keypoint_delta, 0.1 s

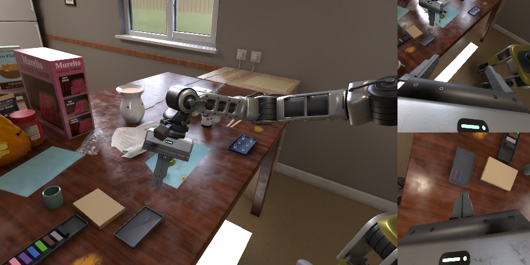R -78 378 442, -24 91 -35, -97 -24 6, 0. L 162 197 110, -6 62 78, 99 12 -2, 110. Camera 447, 3 47 88, 100 -6 0

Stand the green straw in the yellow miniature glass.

R508491501508510527500508522 L500500500
